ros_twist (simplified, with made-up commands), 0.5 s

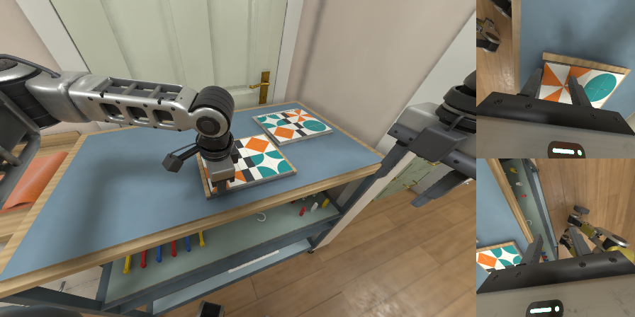R 339 -230 153, 0 0 -100, -87 -49 0, 52. L 376 112 51, 16 9 -98, 85 49 18, 52. Base. Head 10 42. Camera 122 15 368, 73 13 -67, 17 -98 0

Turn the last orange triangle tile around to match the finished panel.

right_twist: {linear: {x: 0.000, y: 0.000, z: 0.000}, angular: {x: 0.00, y: 0.00, z: 0.00}}
right_gripper: {position: 0.052}
left_twist: {linear: {x: 0.014, y: 0.002, z: 0.120}, angular: {x: -0.09, y: 0.14, z: 0.09}}
left_gripper: {position: 0.105}
cmd_vel: {linear: {x: 0.000, y: 0.000}, angular: {z: 0.000}}
head: {pan: 0.00, tilt: 0.00}
